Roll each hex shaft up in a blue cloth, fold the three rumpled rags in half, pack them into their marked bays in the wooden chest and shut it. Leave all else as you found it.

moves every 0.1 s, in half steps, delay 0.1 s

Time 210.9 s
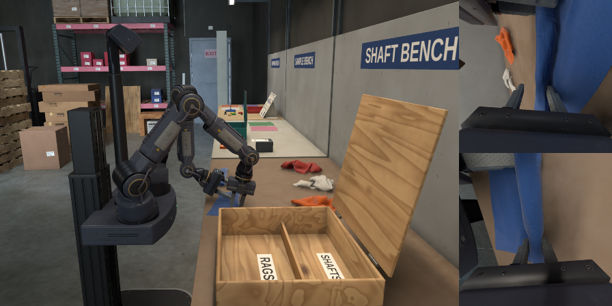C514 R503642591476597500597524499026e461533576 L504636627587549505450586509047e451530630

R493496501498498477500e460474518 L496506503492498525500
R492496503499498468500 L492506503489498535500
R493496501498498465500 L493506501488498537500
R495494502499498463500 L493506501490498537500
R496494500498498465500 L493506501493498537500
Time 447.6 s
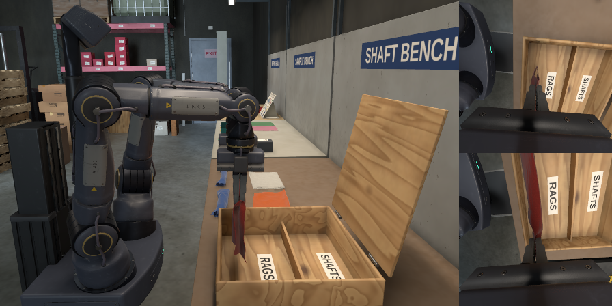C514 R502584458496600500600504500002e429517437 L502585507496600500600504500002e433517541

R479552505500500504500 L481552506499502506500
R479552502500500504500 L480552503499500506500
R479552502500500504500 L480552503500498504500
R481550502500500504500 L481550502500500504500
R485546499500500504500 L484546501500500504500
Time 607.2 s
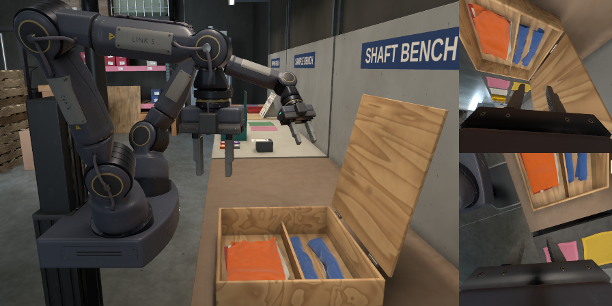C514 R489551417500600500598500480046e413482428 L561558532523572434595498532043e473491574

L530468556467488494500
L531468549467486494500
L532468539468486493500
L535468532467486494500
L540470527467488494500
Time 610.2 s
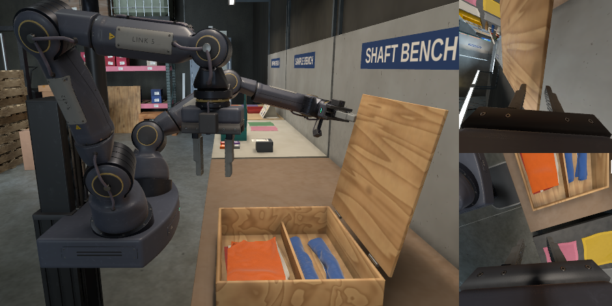C514 R490551417500600500598500480046e412482428 L602542530549511414585518550038e497516579

hold
hold
L497498501500500500487
hold
hold
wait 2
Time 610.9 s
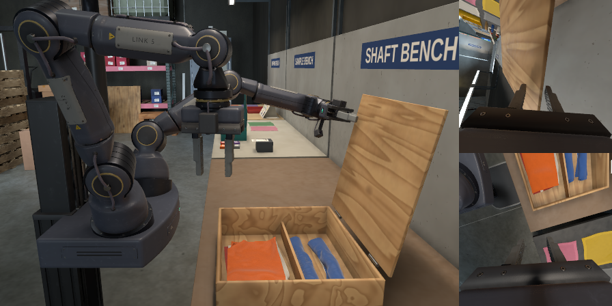C514 R489551417500600500598500480046e412482428 L602542530549511414584518550025e497516579

hold
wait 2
L493496501499500497500
L485496503
L478494504498502495500
L474492502499502493500e488484505
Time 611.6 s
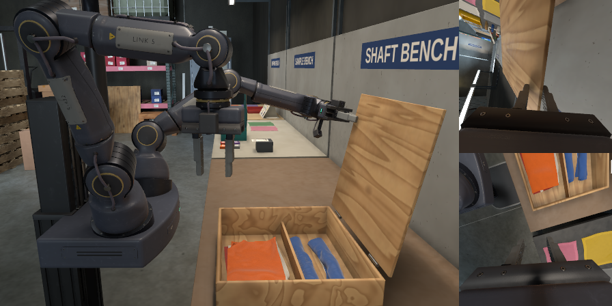C514 R490551417500600500598500480046e412482428 L600542530549509413585517550025e496515580

L475494501500500491500e487482503
L476494499500500491500
L476494499499500493500
L476494499499500493500
L480496499501500494500
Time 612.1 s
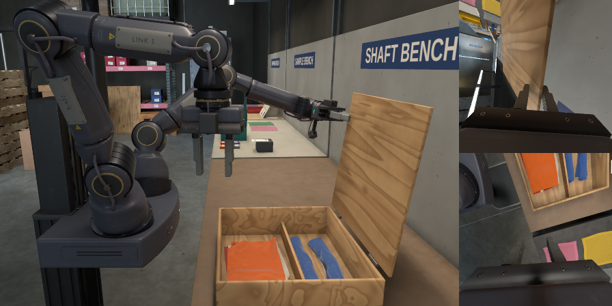C514 R490551417500600500598500480046e412482428 L595541530550505413586511550025e492510582

hold
L496498500
hold
hold
L482496500498500495500
L468496501499500488500
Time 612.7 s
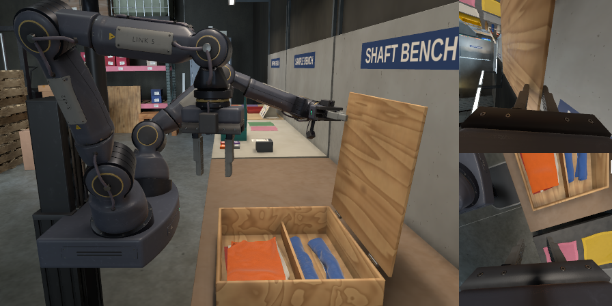C514 R490551417500600500598500480046e412482428 L593541530550504413586508550025e490509583

L459496501500500487500
L457496500501502485500
L457496500501504485500
L457498500499504484500
L457500500499504484500
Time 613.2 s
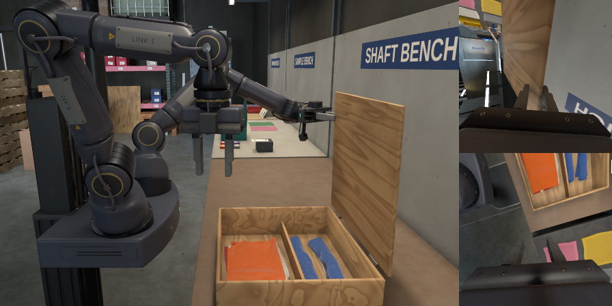C514 R489551417500600500598500480046e412482428 L582540530549498413587496549025e485505587

L453502500500506482500
L448504500501510480500
L442506499503516477500
L442508499505518478500
L439510500506520476500
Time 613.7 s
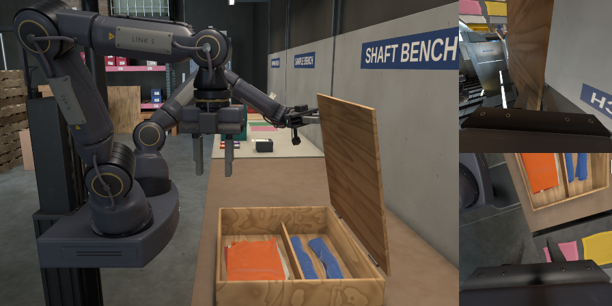C514 R489551417500600500598500480046e412482428 L569542530539491408589479540025e481504591

L436514501506522476500
L436516501507524477500
L436520501508524475500
L436522501510524476500
L439526500512524477500
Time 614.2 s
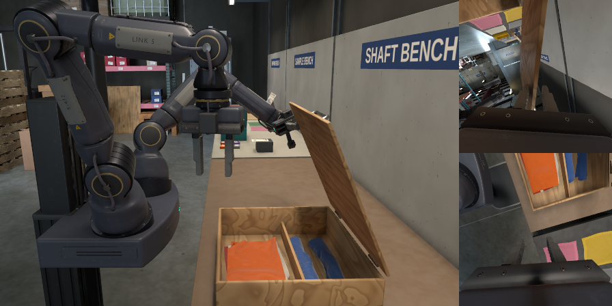C514 R489551417500600500598500480046e413482428 L553547530517491402588457519025e480504594

L444526500513522475500
L444530500513520475500
L444532500512520477500
L445534501514518478500
L448536500514516478500
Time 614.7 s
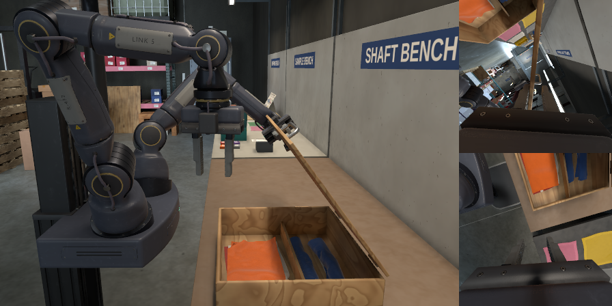C514 R489551417500600500598500480046e413482428 L538555530498501400579439498025e480504595

L448540500514516478500e496492494
L450542501514516478500
L453544500515514476500
L455544500515512476500
L459544501515512479500
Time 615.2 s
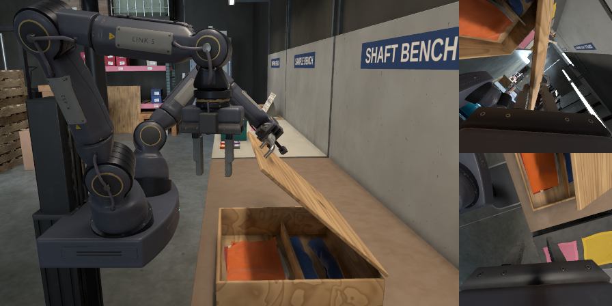C514 R489551417500600500598500480046e413482428 L526566530487515402563425480025e478502594

L461544502514510480500
L463546501514510480500
L467546503513510480500
L470546502513508480500
L472544502512506481500
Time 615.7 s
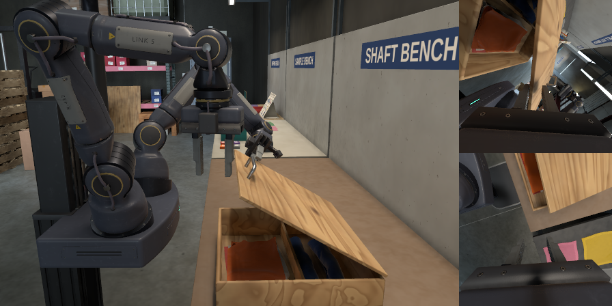C514 R489551417500600500598500480046e413482428 L517579530483529406546418466026e477501594

L474542502511506483500
L476542503511506483500
L480538503508504484500
L481536502508502484500
L484534501509502487500
